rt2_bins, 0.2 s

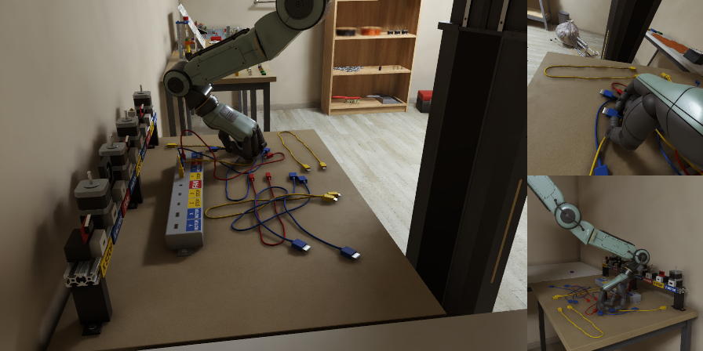R 350 -312 -2, -21 -21 -95, -71 70 0, 4, tips 23 39 128, 24 71 130, 8 52 89, -13 48 79. Base. Camera 678 674 434, -32 -84 -43, -93 36 -1

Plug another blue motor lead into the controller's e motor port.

0 128 128 128 128 128 128 255 129 137 123 130 120 123 128 128 126 128 128 127 128 128 128
